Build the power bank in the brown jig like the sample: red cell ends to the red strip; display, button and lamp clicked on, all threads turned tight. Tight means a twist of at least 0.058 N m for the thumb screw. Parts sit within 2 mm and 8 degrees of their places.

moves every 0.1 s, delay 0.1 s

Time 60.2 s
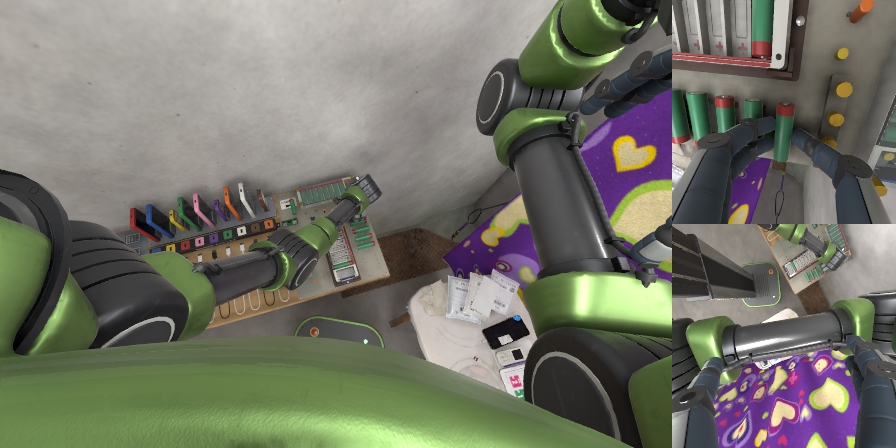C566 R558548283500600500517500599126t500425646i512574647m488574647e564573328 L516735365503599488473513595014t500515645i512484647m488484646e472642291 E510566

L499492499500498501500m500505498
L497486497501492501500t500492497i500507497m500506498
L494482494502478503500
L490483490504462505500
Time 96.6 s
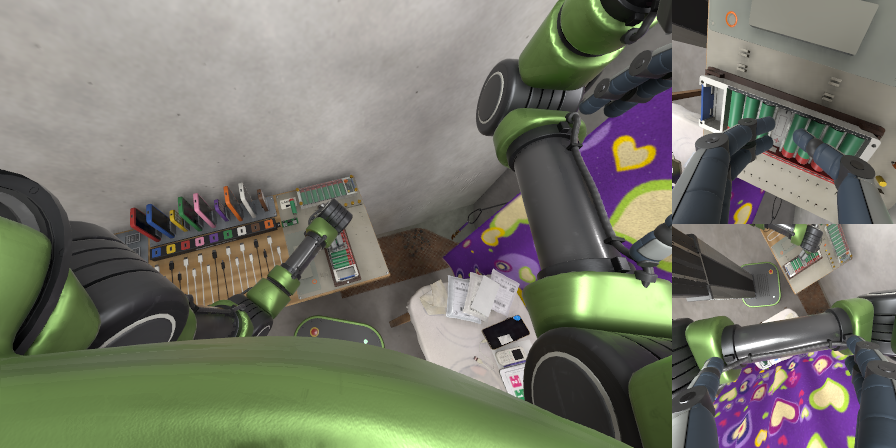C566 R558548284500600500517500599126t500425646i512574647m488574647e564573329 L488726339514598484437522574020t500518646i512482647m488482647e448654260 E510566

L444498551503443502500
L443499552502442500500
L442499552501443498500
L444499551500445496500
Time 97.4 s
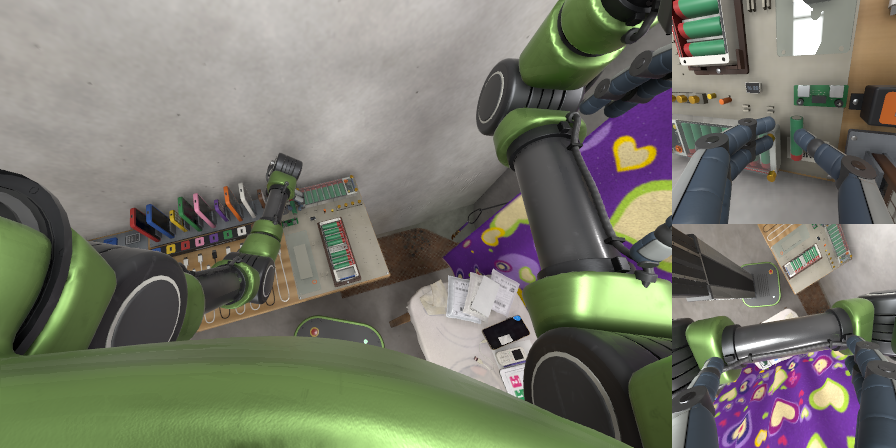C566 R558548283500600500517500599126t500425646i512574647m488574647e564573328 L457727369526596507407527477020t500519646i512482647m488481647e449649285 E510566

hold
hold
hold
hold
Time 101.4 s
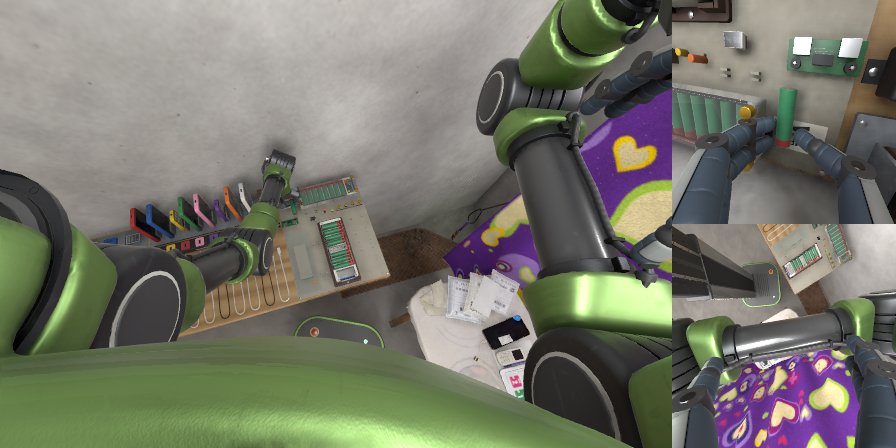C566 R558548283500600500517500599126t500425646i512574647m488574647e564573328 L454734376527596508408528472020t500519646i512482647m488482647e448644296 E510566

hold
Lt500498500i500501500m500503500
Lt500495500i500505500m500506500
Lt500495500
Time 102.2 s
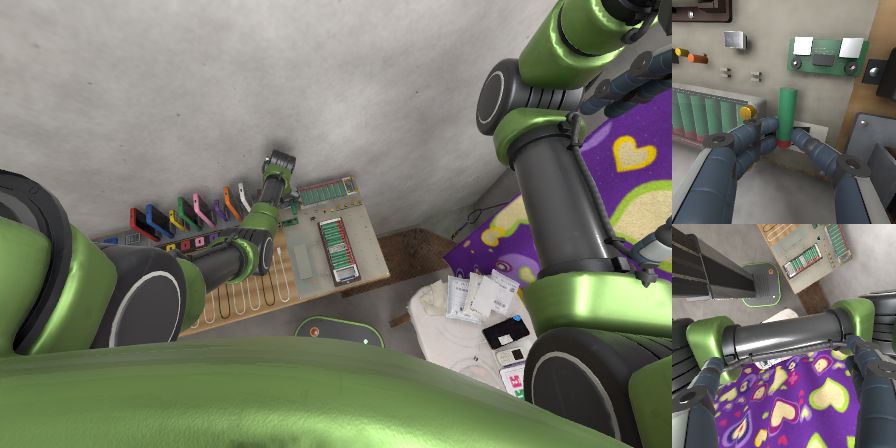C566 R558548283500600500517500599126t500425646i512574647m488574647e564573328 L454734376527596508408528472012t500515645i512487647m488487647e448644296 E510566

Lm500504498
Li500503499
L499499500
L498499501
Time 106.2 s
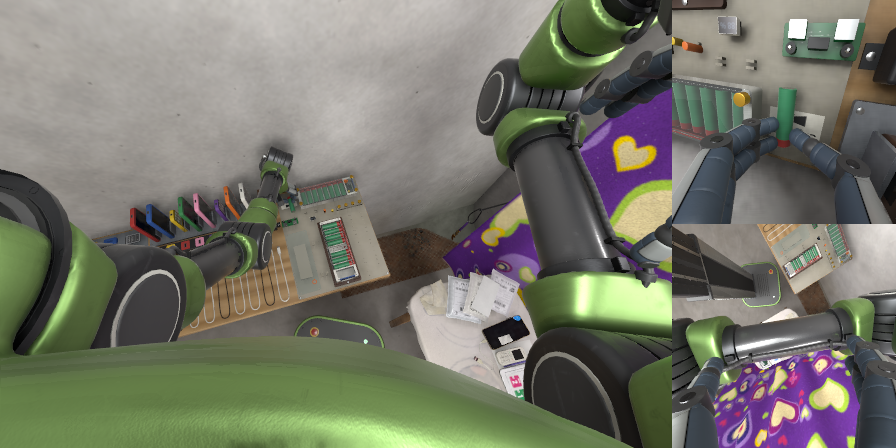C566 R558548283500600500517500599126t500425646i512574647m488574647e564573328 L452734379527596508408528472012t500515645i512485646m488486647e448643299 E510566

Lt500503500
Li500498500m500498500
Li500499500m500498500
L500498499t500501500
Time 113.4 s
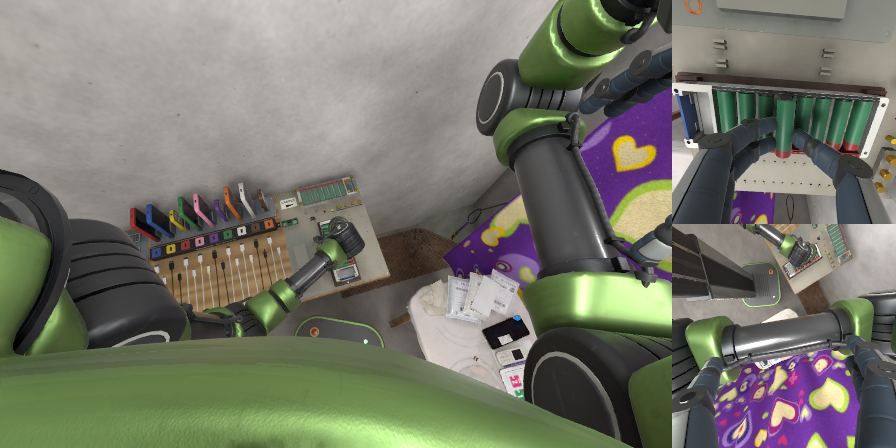C566 R558548284500600500517500599126t500425646i512574647m488574647e564573329 L500729331501600500475500597013t500516645i512485646m488486646e445654254 E510566

hold
hold
hold
hold
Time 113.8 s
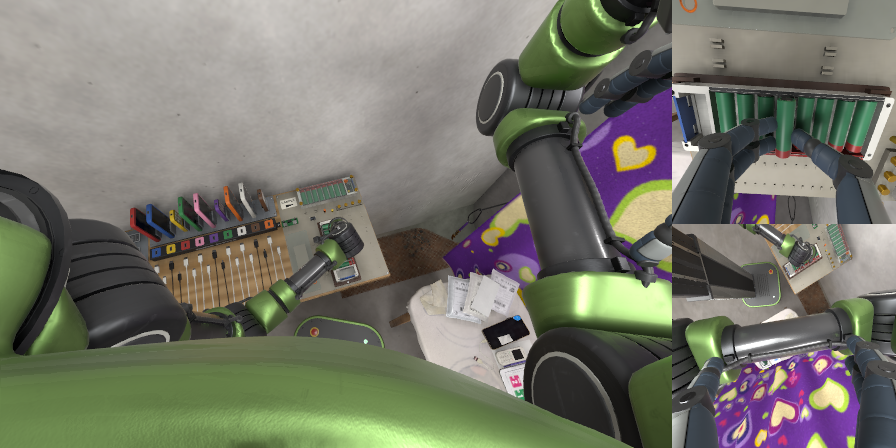C566 R558548284500600500517500599126t500425646i512574647m488574647e564573329 L500730331501600500475501597013t500516645i512485646m488486646e445654254 E510566

Lt500496499i500503499m500503499
L499497499t500499500i500501500m500501500
L499493499t500502500i500498500m500498500
L496489501t500503500i500497500m500497500
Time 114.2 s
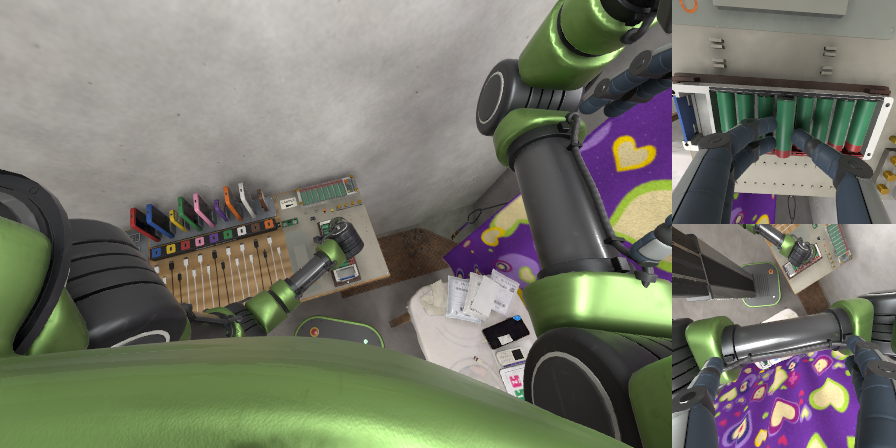C566 R558548284500600500517500599126t500425646i512574647m488574647e564573329 L500729331501600500475501597015t500517645i512484646m488485647e445654254 E510566

L484487507t500504500i500496500m500496500
L469487515500499500500t500505500i500495500m500494500
L452491524
L439496531500498501500
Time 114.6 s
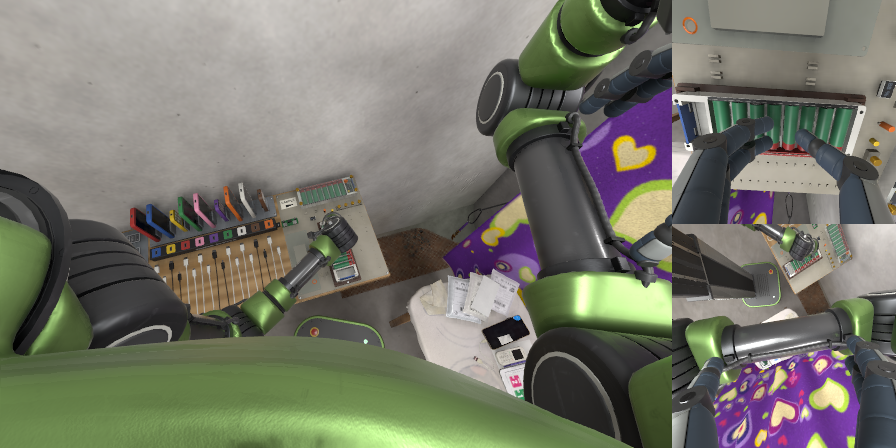C566 R558548284500600500517500599126t500425646i512574647m488574647e564573329 L489725337502600499475501597026t500522645i512479646m488479646e443654252 E510566

L431499534
L429501536501498501500t500501500
L430502535
L435503533501498501500
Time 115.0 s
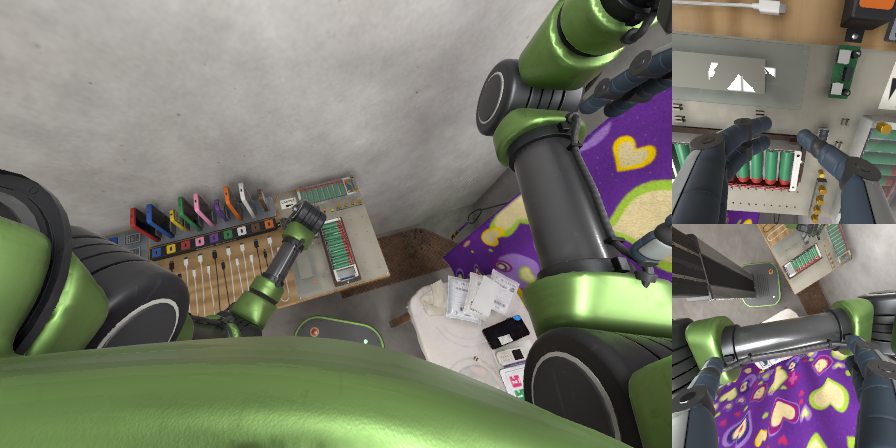C566 R558548284500600500517500599126t500425646i512574647m488574647e564573329 L466726349501600499473501596027t500523645i512479646m488478646e444654251 E510566

L449504526
L465505517i500499500
L482504508
L492502503
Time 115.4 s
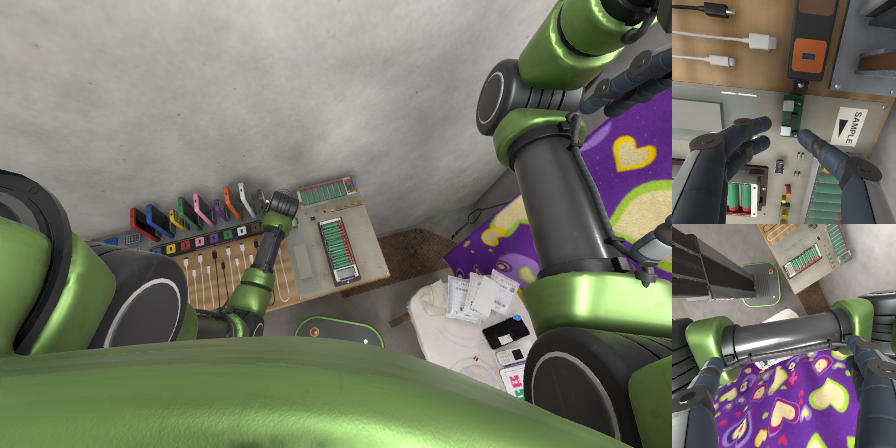C566 R558548284500600500517500599126t500425646i512574647m488574647e564573328 L455727355501600500472501596028t500523645i512478646m488478646e445654254 E510566

L498500500501500501500
hold
hold
hold
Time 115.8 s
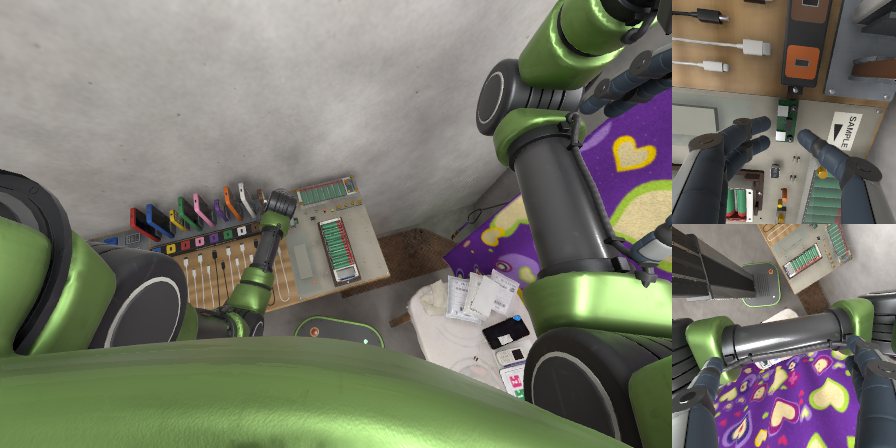C566 R558548284500600500517500599126t500425646i512574647m488574647e564573329 L454727355500600500472500596028t500523645i512478646m488478646e445654255 E510566

hold
hold
L500505499
L501511500
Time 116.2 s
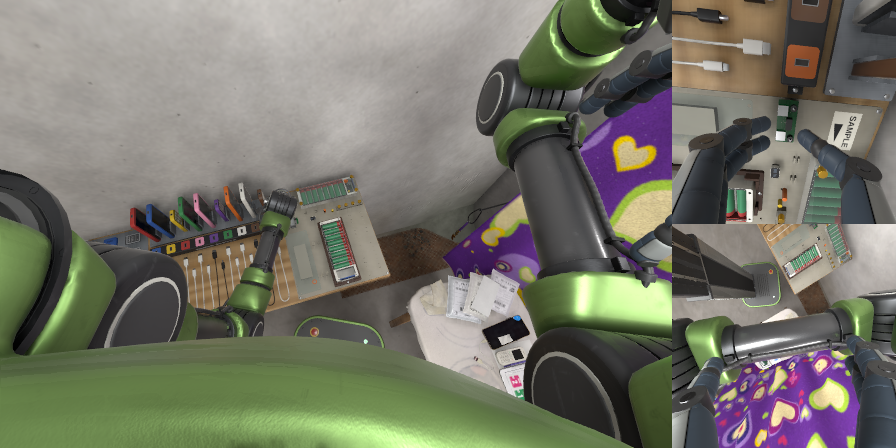C566 R558548284500600500517500599126t500425646i512574647m488574647e564573329 L454728355500600500472500596028t500523645i512478646m488478646e445654255 E510566

L501516500
L501518500
L500515499499500501500
L500510499
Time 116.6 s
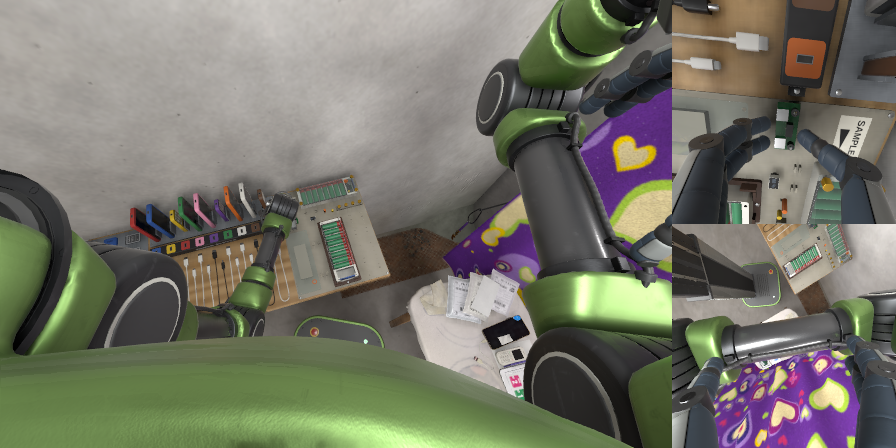C566 R558548284500600500517500599126t500425646i512574647m488574647e564573329 L455733356500600500472500596028t500523645i512478646m488478646e445654256 E510566

L500505499500500500500
hold
hold
hold
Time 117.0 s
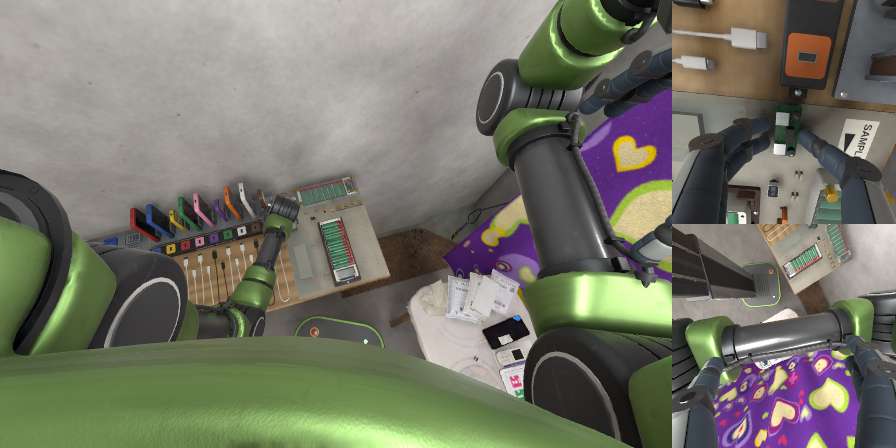C566 R558548284500600500517500599126t500425646i512574647m488574647e564573329 L455735356500600500472500596028t500523645i512478646m488478646e445654257 E510566

hold
Lt500496500i500504500m500505500
L500499499500499500500
Lt500496500i500504500m500505500
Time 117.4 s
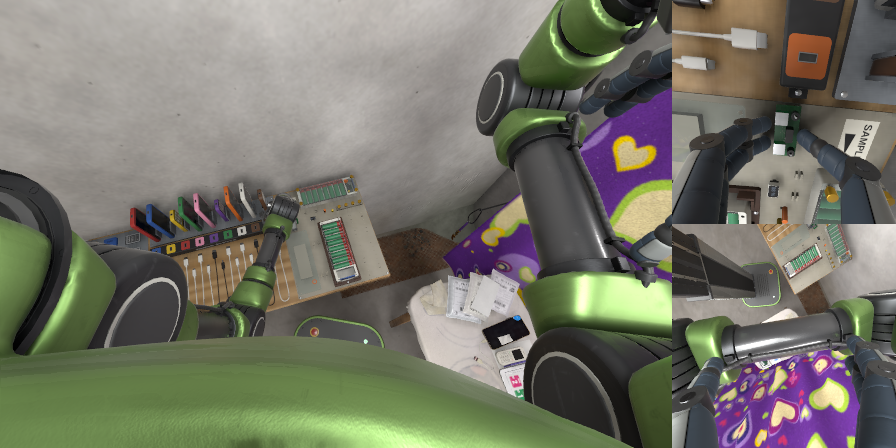C566 R558548284500600500517500599126t500425646i512574647m488574647e564573329 L455735356500600500471500596023t500521645i512480646m488481647e445654257 E510566

Lt500499500i500504500m500505500
Lt500501500i500504500m500499500
Lt500498500i500501500m500501500
L500496499t500494498i500502499m500503498
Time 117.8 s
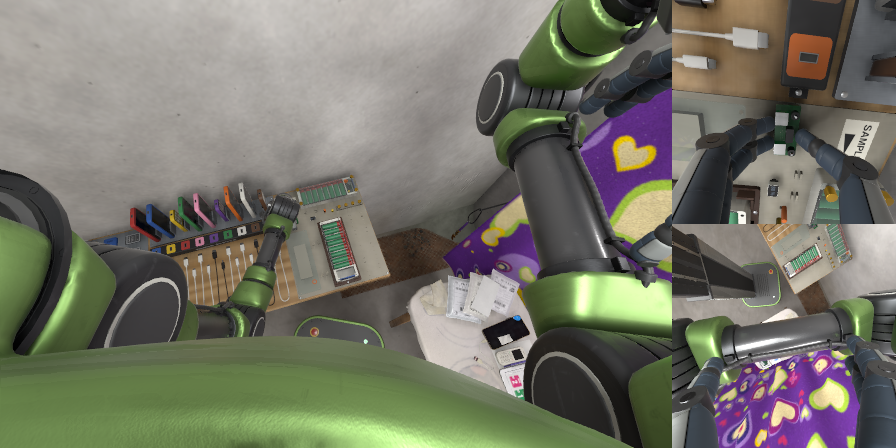C566 R558548284500600500517500599126t500425646i512574647m488574647e564573329 L455735356500600500471500596021t500521645i512483647m488482647e445654257 E510566

L500491499t500490497i500504498m500507498
L503484498500498500500t500494498m500505498
L509479497500495500500t500494498i500505498m500506498
L526482492500484500500t500494498m500507498
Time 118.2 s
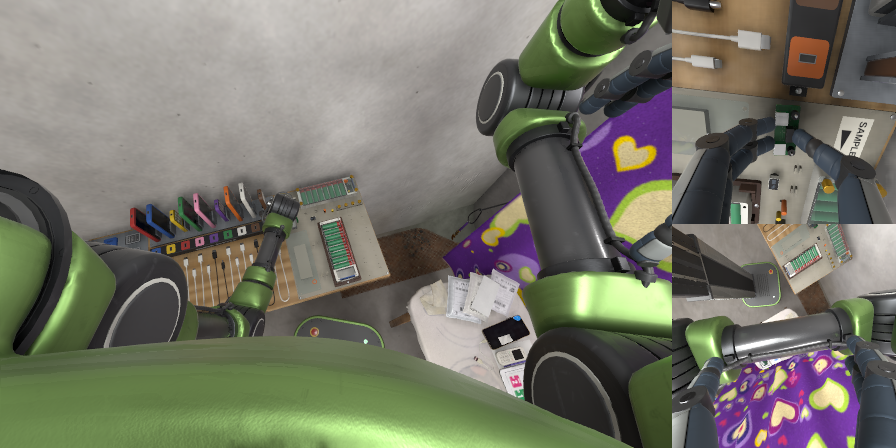C566 R558548284500600500517500599126t500425646i512574647m488574647e564573328 L456730355500600500469500595017t500517645i512483646m488484646e445654256 E510566

L545487488500472500500
L562493484500460500500
L572496482500454500500
L577498480500450500500
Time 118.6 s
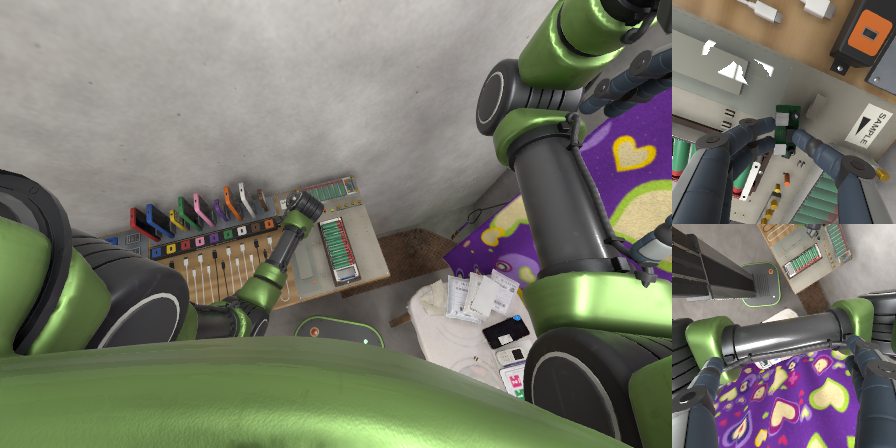C566 R558548284500600500517500599126t500425646i512574647m488574647e564573329 L474727351500600500435500576016t500517645i512484646m488484646e448654261 E510566

L579498479500449500500
L579498479500449500500
L578498479499449500500
L578499479499450500500
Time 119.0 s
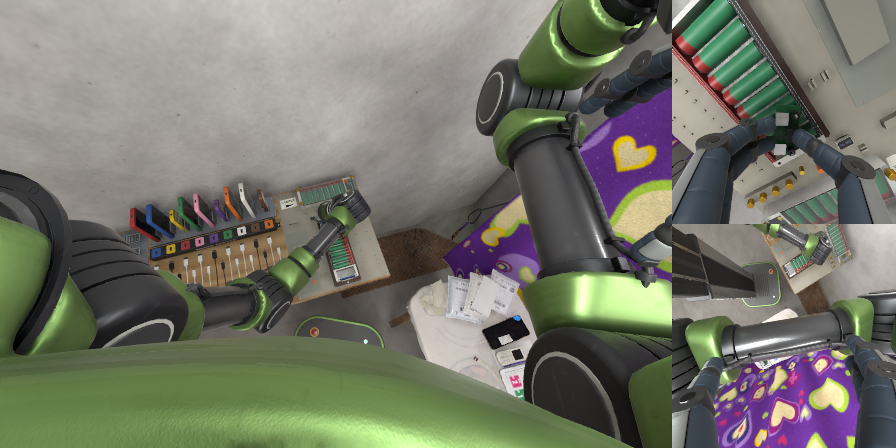C566 R558548284500600500517500599126t500425646i512574647m488574647e564573328 L500727344500600501404500526016t500517645i512484646m488484646e462650275 E510566

L574500479499452500500
L560506483499461500500
L542513487498471500500
L523516492498484499500
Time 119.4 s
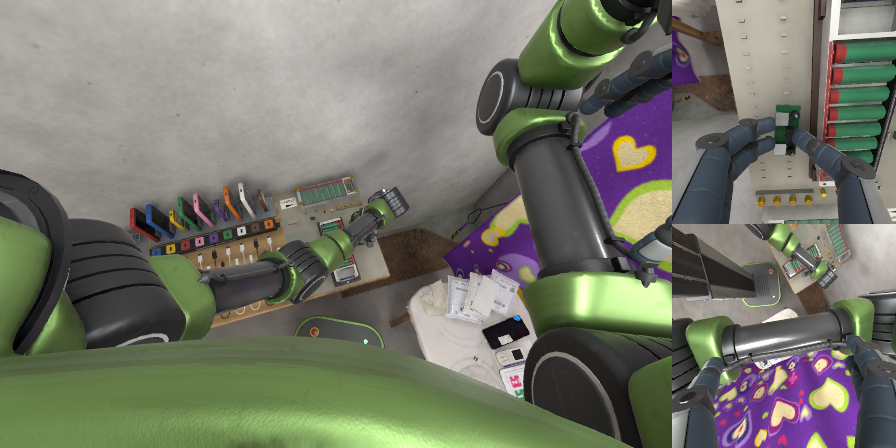C566 R558548283500600500517500599126t500425646i512574647m488574647e563573328 L521729338499600501402499479016t500517645i512484646m488484646e480641287 E510566

L510515496499492499500
L502510498
hold
hold
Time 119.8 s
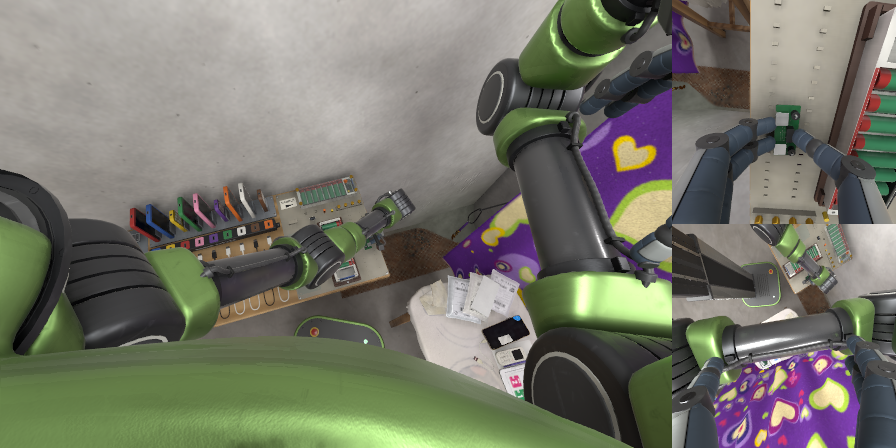C566 R558548283500600500517500599126t500425646i512574647m488574647e564573328 L524734337499600500404499472016t500517645i512484646m488484646e485636291 E510566

hold
hold
hold
hold
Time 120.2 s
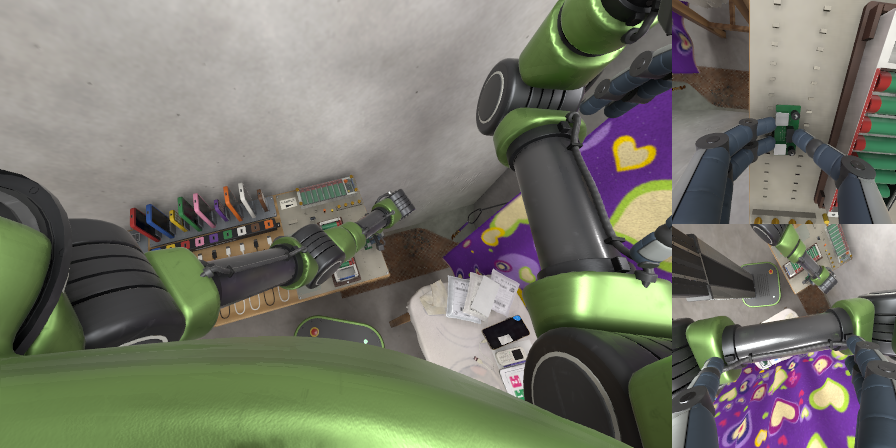C566 R558548283500600500517500599126t500425646i512574647m488574647e564573328 L524734337500600500404500472016t500517645i512484646m488484646e485636291 E510566

L498499499
L498498499
hold
hold
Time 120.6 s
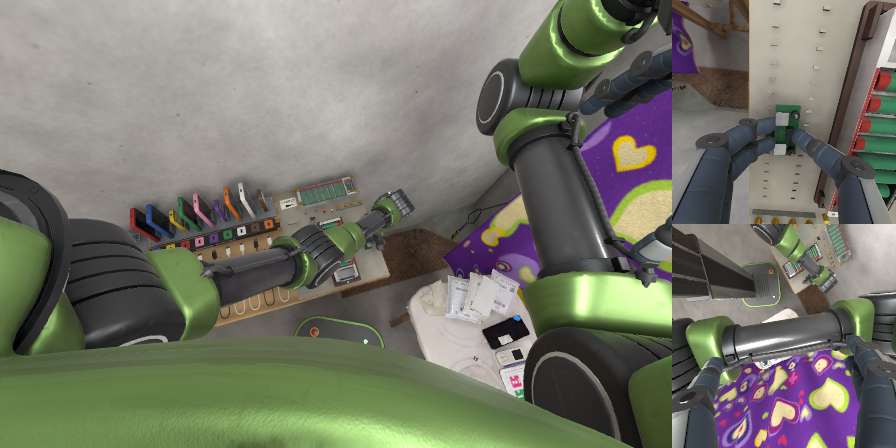C566 R558548283500600500517500599126t500425646i512574647m488574647e564573328 L524733338500600500404500472016t500517645i512484646m488484646e485637291 E510566

hold
hold
hold
L498500499
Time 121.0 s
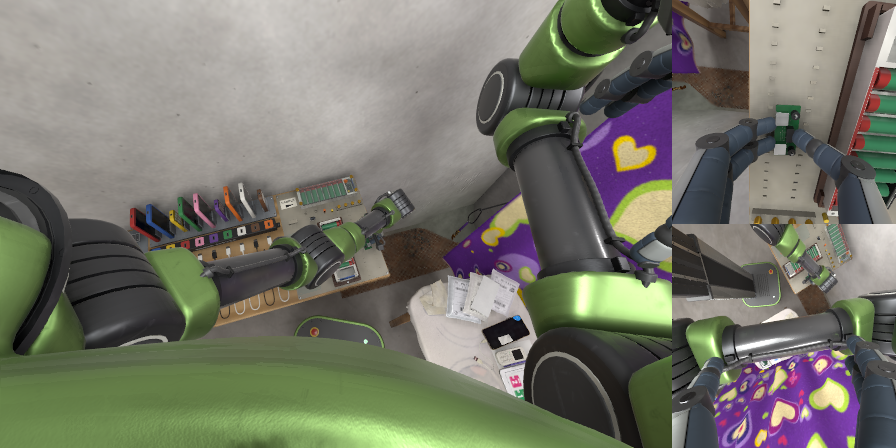C566 R558548283500600500517500599126t500425646i512574647m488574647e564573328 L524733338500600500404500472016t500517645i512484646m488484646e485637291 E510566

L498502499500502499500
L498504498500503499500
L498505498
L498504498500502500500
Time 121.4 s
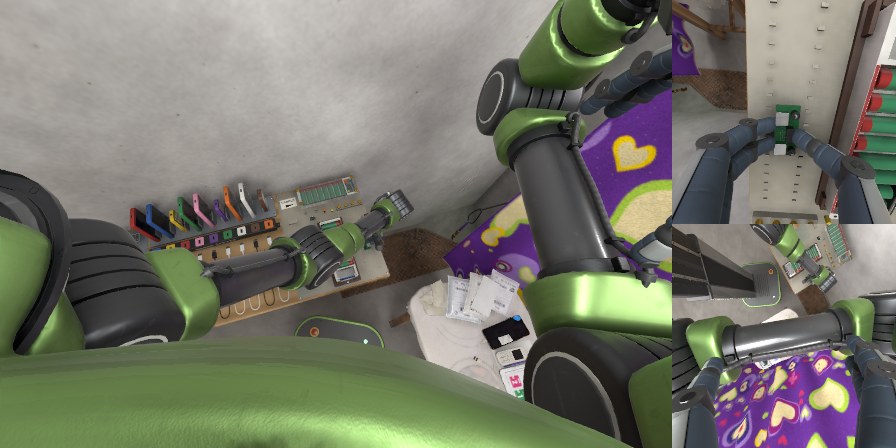C566 R558548283500600500517500599126t500425646i512574647m488574647e564573328 L524735337500600500403500474016t500517645i512484646m488484646e485637291 E510566

L499502499
hold
hold
hold
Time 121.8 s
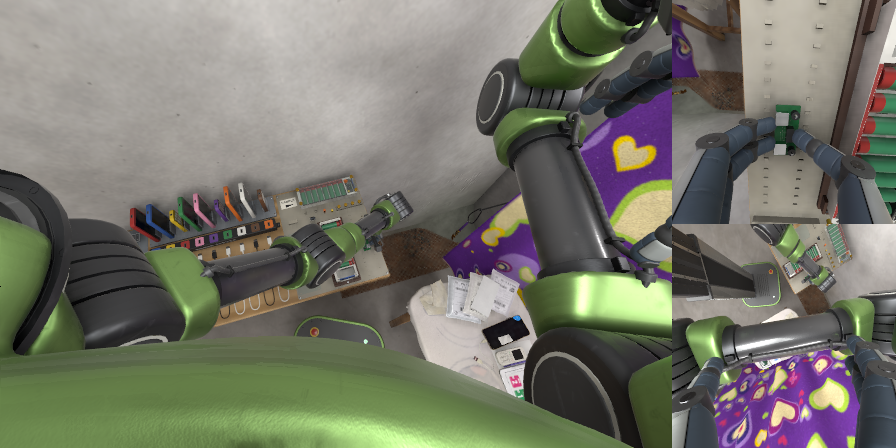C566 R558548283500600500517500599126t500425646i512574647m488574647e564573328 L524736337500600500403500475016t500517645i512484646m488484646e485636291 E510566

hold
hold
hold
Li500504499m500506498
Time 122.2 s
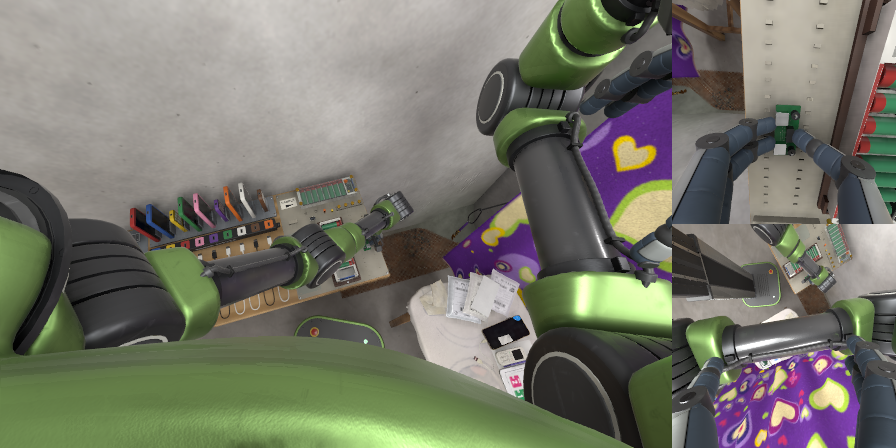C566 R558548283500600500517500599126t500425646i512574647m488574647e564573328 L524736337500600500403500475016t500517645i512484646m488484646e485636291 E510566

Lt500497499i500502500m500503499
Lt500501500i500499500m500499500
Lt500502500i500498500m500498500
Lt500502500i500498500m500498500
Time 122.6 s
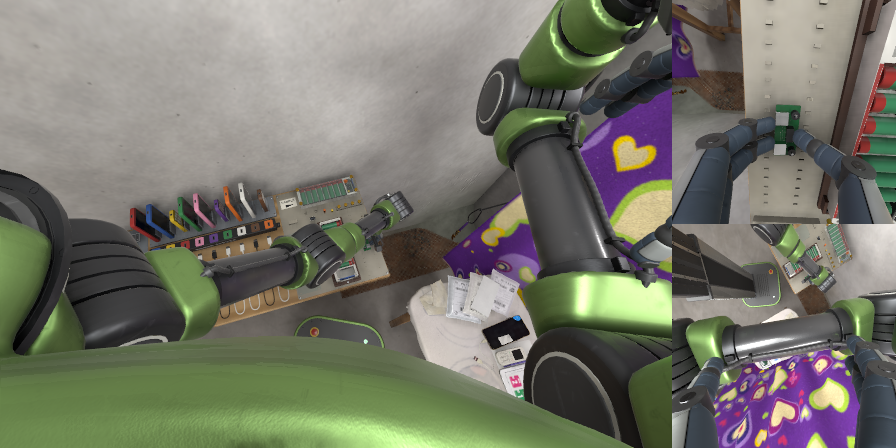C566 R558548283500600500517500599126t500425646i512574647m488574647e564573328 L524736337500600500403500475019t500519645i512482646m488483646e485636291 E510566

Lm500498500
Lt500501500
L499495499i500498500
L499488499
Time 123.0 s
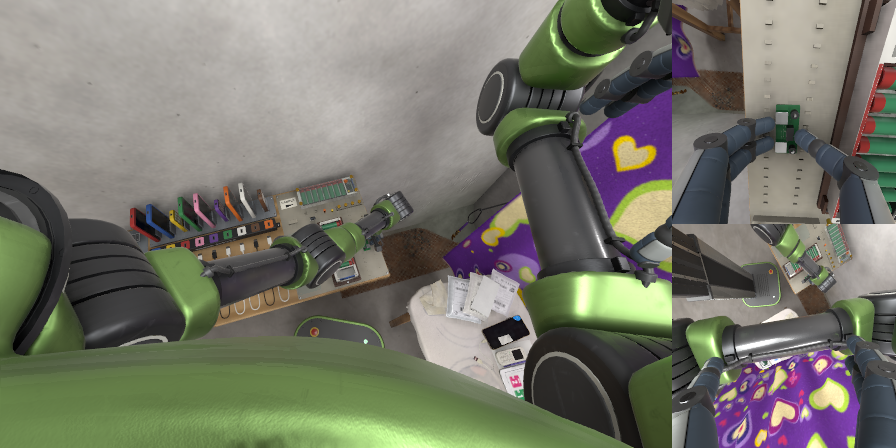C566 R558548283500600500517500599126t500425646i512574647m488574647e564573328 L524735337500600500403500475021t500520645i512481646m488482646e485637291 E510566

L495480501503496497500i500499500m500497500
L488474503507490493500t500501500i500499500
L471477509510476489500
L454484516511461486500t500501501
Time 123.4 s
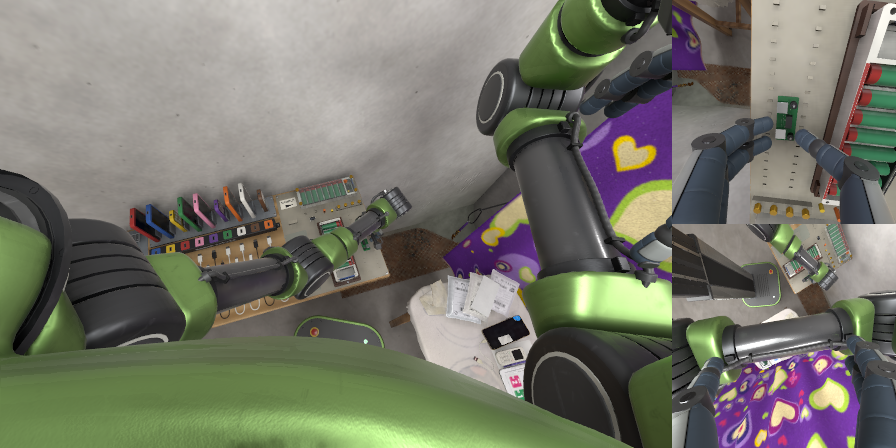C566 R558548283500600500517500599126t500425646i512574647m488574647e563573328 L521728339506600506407508465024t500521645i512480646m488479646e475644284 E510566

L440493522508448486500t500501501
L434497526504441488500
L433499529499439490500
L434499530495438492500
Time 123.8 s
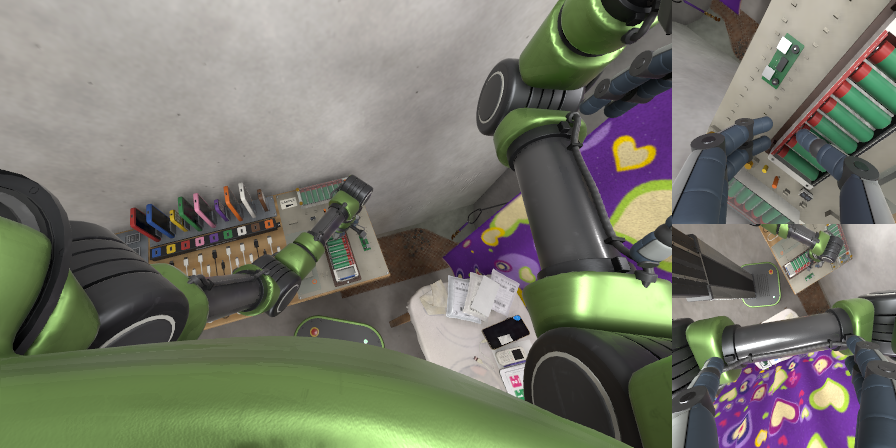C566 R558548284500600500517500599126t500425646i512574647m488574647e564573329 L501726348512597519448523418025t500522646i512480646m488479646e460650279 E510566

L436500530491439495500
L438501528488442498500
L450503523485453502500
L465506516483468504500
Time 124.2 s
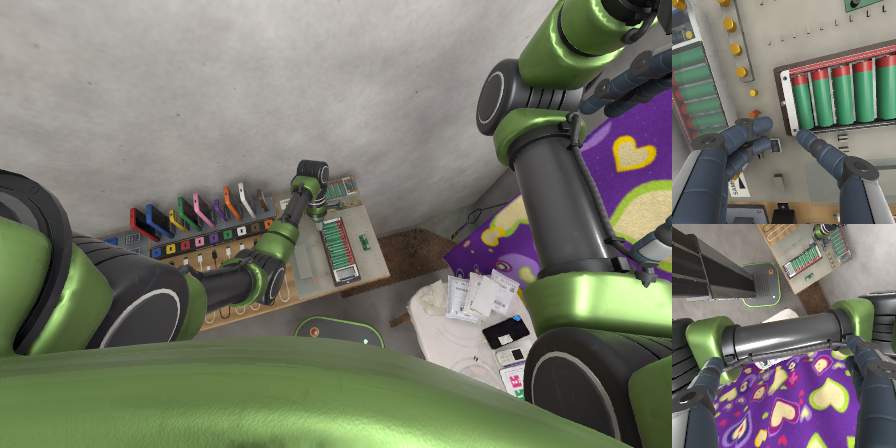C566 R558548283500600500517500599126t500425646i512574647m488574647e564573328 L478727358504599510518510402025t500522646i512480646m488479646e453648287 E510566

L482505509486483504500
hold
L498500500497498501500
L500499498
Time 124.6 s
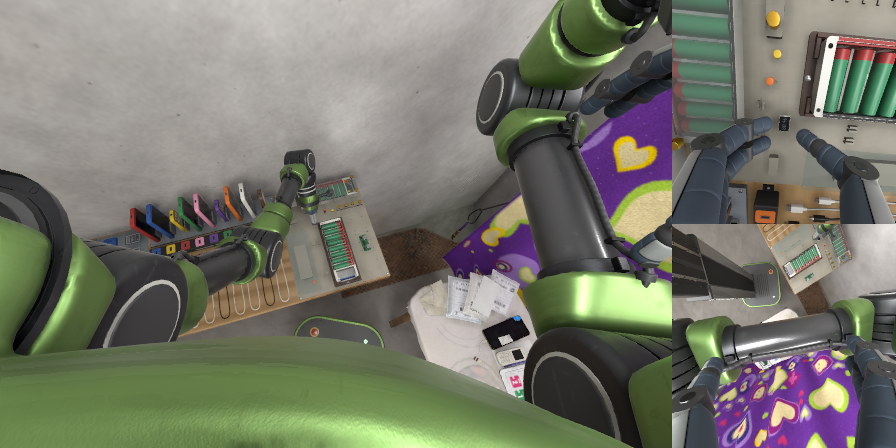C566 R558548283500600500517500599126t500425646i512574647m488574647e564573328 L475729359500600500528500404025t500522646i512480646m488479646e453644296 E510566

hold
hold
hold
hold
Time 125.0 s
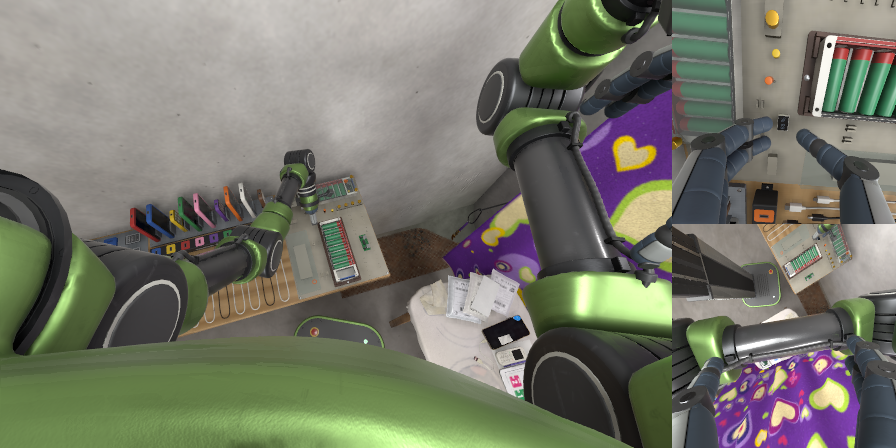C566 R558548283500600500517500599126t500425646i512574647m488574647e564573329 L475728360500600501528500404025t500522646i512480646m488479646e454644296 E510566

hold
hold
L501499499
hold
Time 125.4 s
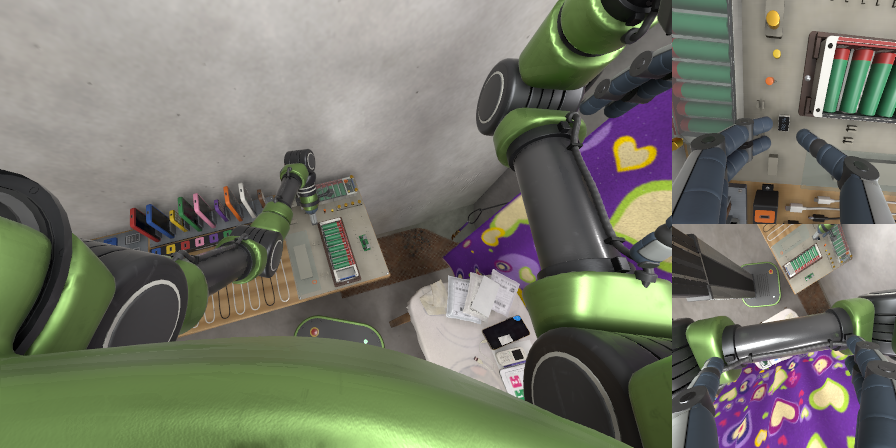C566 R558548283500600500517500599126t500425646i512574647m488574647e564573328 L475729360500600501527500404025t500522646i512480646m488479646e453644296 E510566

hold
hold
hold
hold
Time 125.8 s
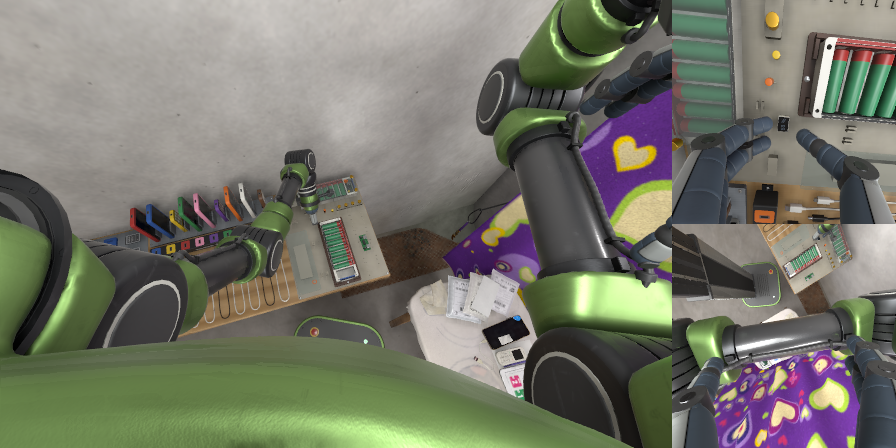C566 R558548283500600500517500599126t500425646i512574647m488574647e564573328 L475728360500600501527500404025t500522646i512480646m488479646e454644296 E510566

hold
hold
L499502499t500498500m500501501
L499505499502500501500t500496499i500502500m500502500
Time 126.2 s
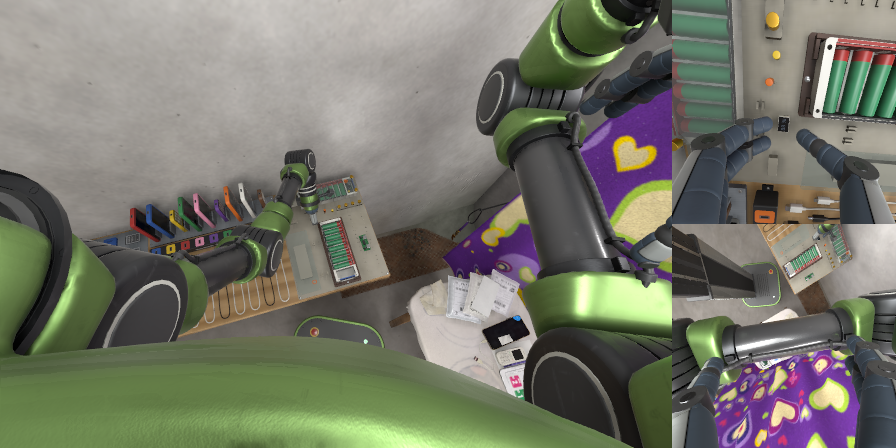C566 R558548283500600500517500599126t500425646i512574647m488574647e564573328 L475729360500600501527500404025t500522646i512480646m488479646e454644296 E510566

L499509499503500502500t500497500
L500512498505500502500t500498499i500501500
L500513498t500495498i500503499m500504499
L500513499503500501500t500499500i500500501m500501500
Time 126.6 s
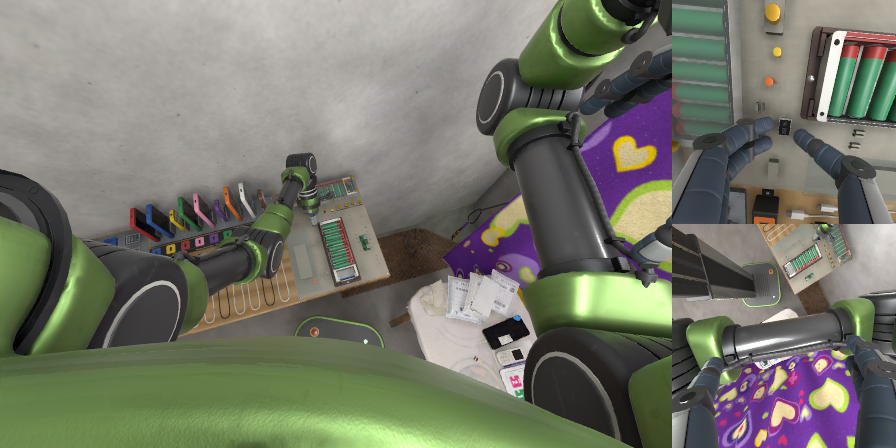C566 R558548283500600500517500599126t500425646i512574647m488574647e564573328 L475733360498600505527505404019t500517645i512482646m488482646e454644295 E510566

L500510499t500497500i500502500m500502500
L500508499t500495499i500504499m500504499
L500504499501500500500t500501500i500501500m500500501
Lt500504501
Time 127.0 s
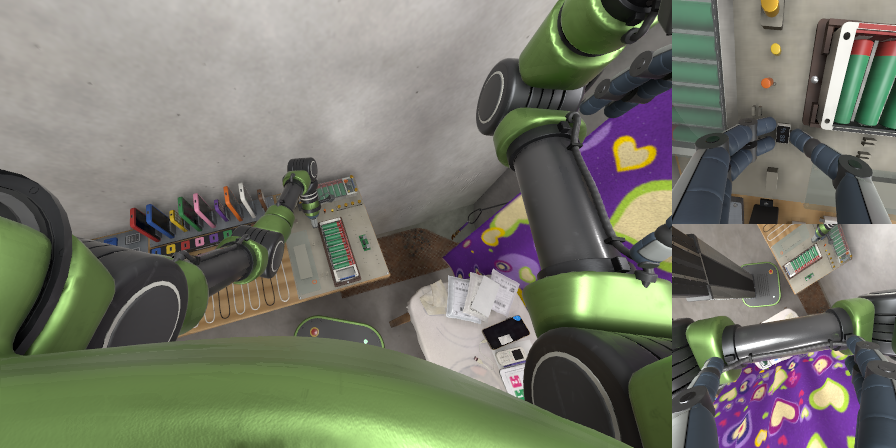C566 R558548283500600500517500599126t500425646i512574647m488574647e564573328 L475736360498600506527506404014t500515644i512484646m488484646e454644296 E510566

Lm500499501
hold
hold
L500500499t500498501i500503500m500505500
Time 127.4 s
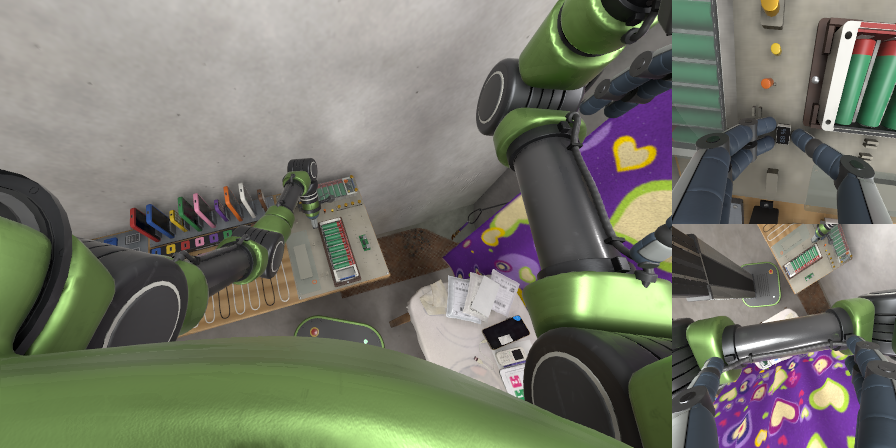C566 R558548283500600500517500599126t500425646i512574647m488574647e564573328 L475736360498600506527507404017t500517645i512483646m488483647e454644296 E510566

L500500500t500497501i500504501
Lt500496501m500506500
Lt500495500i500505500m500506500
Lt500500499i500506499m500501499
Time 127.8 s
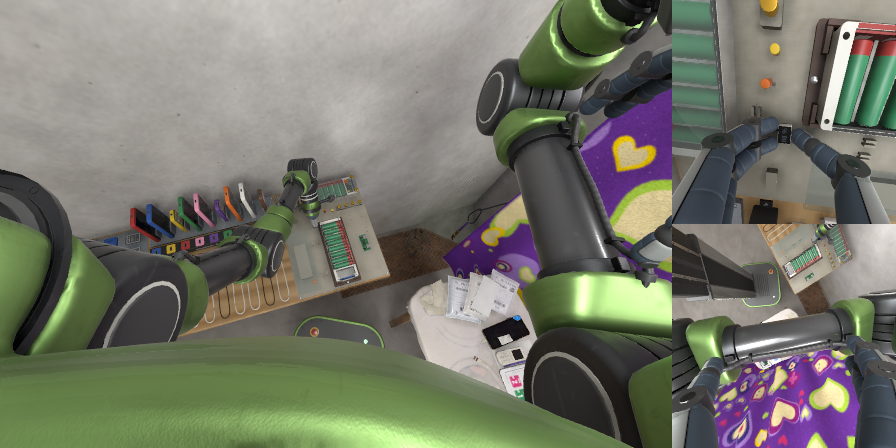C566 R558548284500600500517500599126t500425646i512574647m488574647e564573329 L475736360498600506527506404011t500515646i512487647m488488648e454644297 E510566

L500501500501499499500t500496499i500503499m500503499
L500501500t500494498i500503499m500504498
hold
L500498500
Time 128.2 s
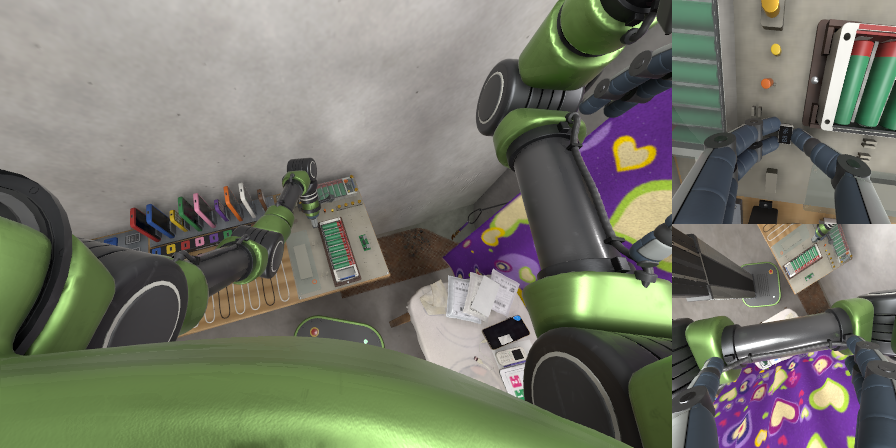C566 R558548284500600500517500599126t500425646i512574647m488574647e564573329 L475736360499600506528506404010t500515646i512488647m488488647e454644296 E510566

L500494500
L500488500
L500482499t500496499
L502480497500498500500
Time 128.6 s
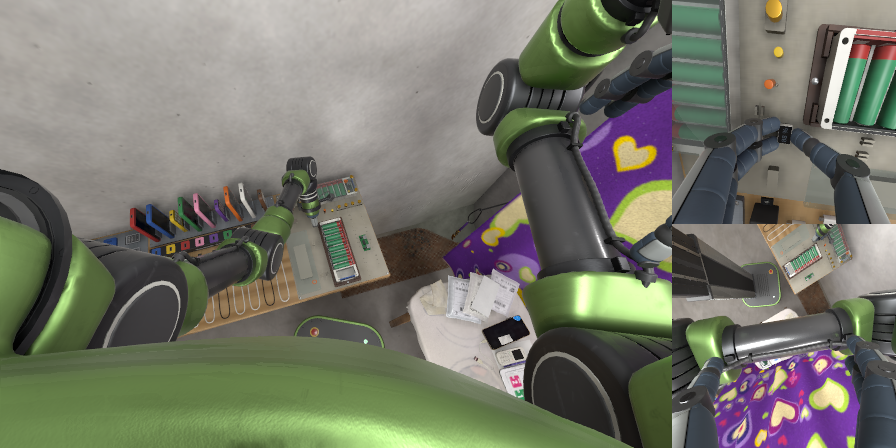C566 R558548283500600500517500599126t500425646i512574647m488574647e564573328 L475733360499600507528507404010t500515646i512487647m488488647e454645294 E510566

L506480495500495500500
L518485490499483500500
L532490484499470499500
L545496477499457499500
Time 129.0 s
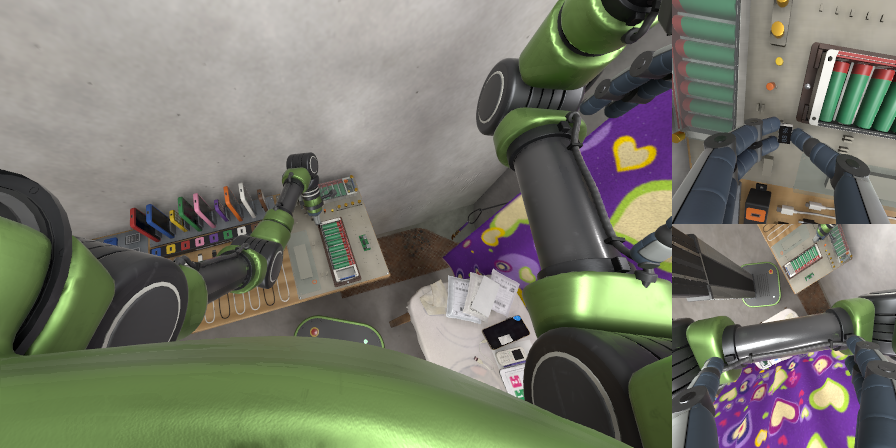C566 R558548283500600500517500599126t500425646i512574647m488574647e564573328 L481727358498600506543506410010t500515646i512488647m488488647e454647289 E510566

L553499473499450499500
L558501470499446499500t500495498
L560502469499444499500
L560502469500443499500t500494498i500503498
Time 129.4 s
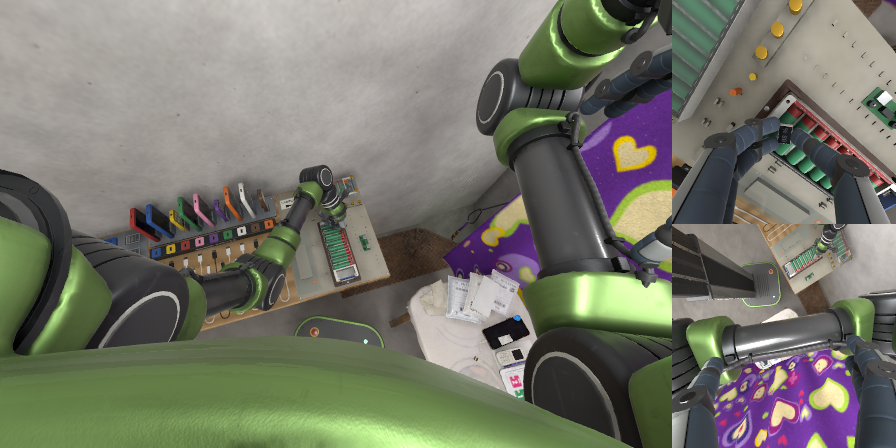C566 R558548283500600500517500599126t500425646i512574647m488574647e564573328 L499728349494600503587506451010t500515646i512487647m488488647e454651278 E510566

L559502470500444500500
L555503472501448500500t500495498i500504498
L549505476501454500500
L535508483502467499500
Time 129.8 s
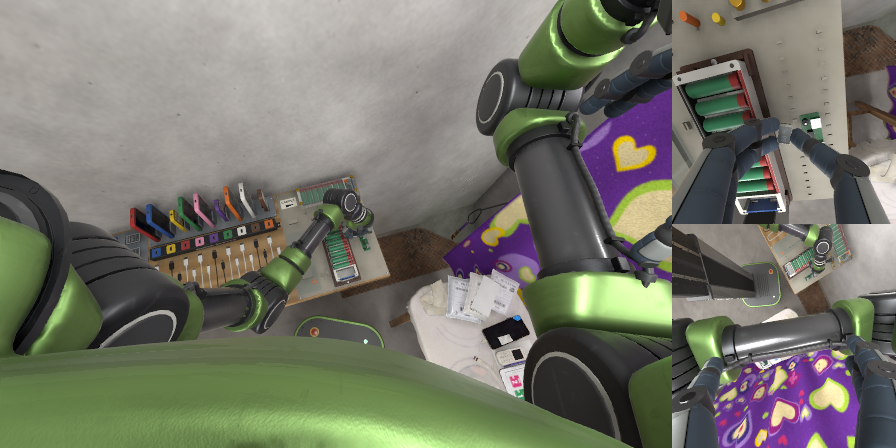C566 R558548284500600500517500599126t500425646i512574647m488574647e564573329 L518729340492600499599508510010t500514646i512487647m488488647e456652270 E510566

L520509489501480499500
L508507494i500503499
Lt500496499
hold
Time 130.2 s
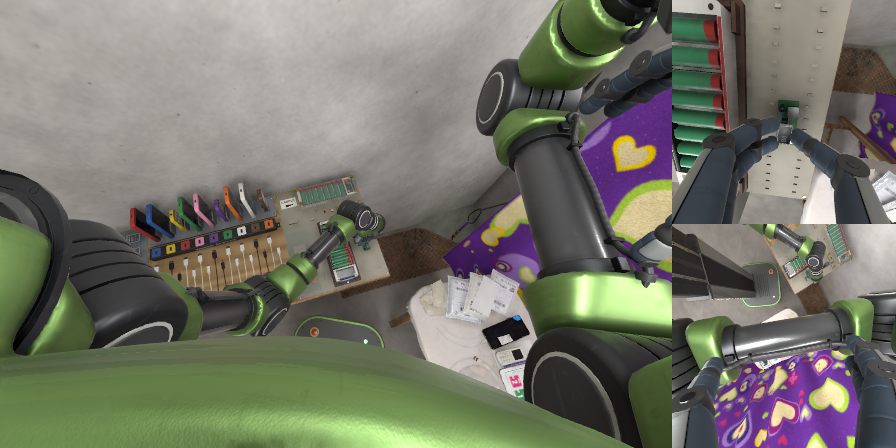C566 R558548284500600500517500599126t500425646i512574647m488574647e564573329 L523731337493600498596507528010t500514646i512487647m488488647e456652268 E510566

hold
hold
hold
hold
